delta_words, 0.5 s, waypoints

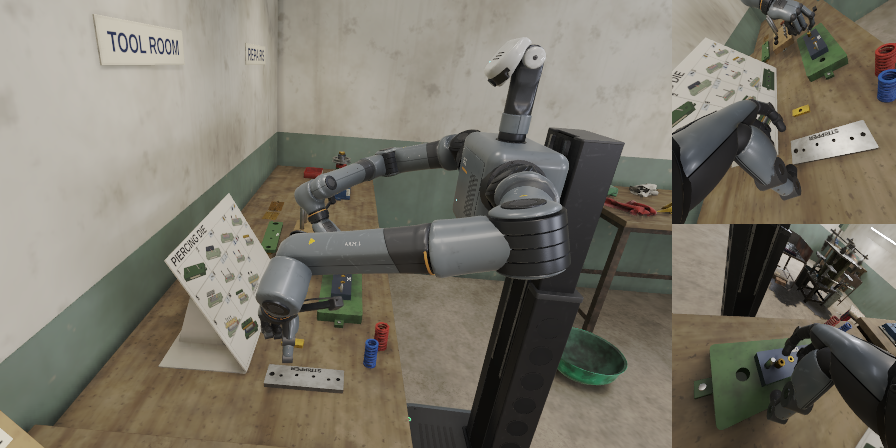R 35 563 1068, 4 99 10, 68 4 -73, 35, tips 17 10 114, 27 81 113, 6 44 73, -13 40 65. L -71 524 623, 1 100 -3, 28 -3 -96, 35, tips 17 -12 112, 27 -82 113, 6 -44 75, -13 -40 67. Base. Camera 633, 2 38 92, 100 -6 0

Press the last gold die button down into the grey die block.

R left 10 away 6 tipnear 4 tipleft 3 close 1t500501498i500500500m500500501r500500500 L right 0 open 1t500501501i500500500m500500500r500500500 B500500500
